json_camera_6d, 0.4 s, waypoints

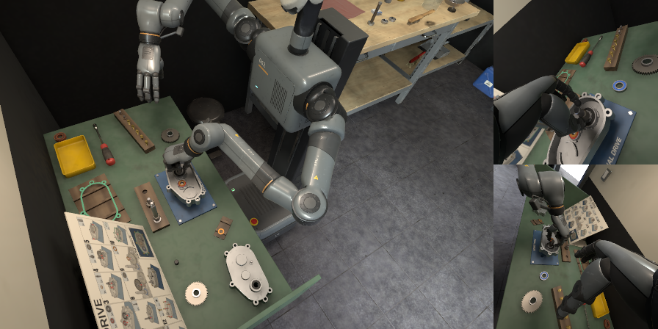R -303 -262 998, -11 56 82, -6 82 -57, 96, tips 17 -13 122, 29 106 123, 6 107 125, -18 107 121. L -237 5 1026, -9 56 83, 100 4 9, 14, tips 17 -25 123, 25 -68 125, 6 -44 68, -13 -41 62. Base. Camera 1807, 10 -57 -82
{"right": {"position": [-0.303, -0.262, 0.998], "rotation": [0.992, 0.112, 0.056, -0.060, 0.818, -0.572], "gripper": 0.096, "thumb": [0.017, -0.013, 0.122], "index": [0.029, 0.106, 0.123], "middle": [0.006, 0.107, 0.125], "ring": [-0.018, 0.107, 0.121]}, "left": {"position": [-0.237, 0.005, 1.026], "rotation": [-0.018, -0.831, 0.556, 0.996, 0.036, 0.087], "gripper": 0.014, "thumb": [0.017, -0.025, 0.123], "index": [0.025, -0.068, 0.125], "middle": [0.006, -0.044, 0.068], "ring": [-0.013, -0.041, 0.062]}, "base": [0.000, 0.000, 0.000]}

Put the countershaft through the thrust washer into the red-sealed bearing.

{"right": {"position": [-0.303, -0.261, 0.998], "rotation": [0.992, 0.112, 0.056, -0.060, 0.818, -0.572], "gripper": 0.096, "thumb": [0.017, -0.013, 0.122], "index": [0.029, 0.106, 0.124], "middle": [0.006, 0.107, 0.125], "ring": [-0.018, 0.107, 0.121]}, "left": {"position": [-0.235, 0.001, 1.019], "rotation": [-0.018, -0.831, 0.556, 0.996, 0.036, 0.087], "gripper": 0.015, "thumb": [0.017, -0.024, 0.124], "index": [0.026, -0.068, 0.125], "middle": [0.006, -0.044, 0.075], "ring": [-0.013, -0.040, 0.066]}, "base": [0.000, 0.000, 0.000]}
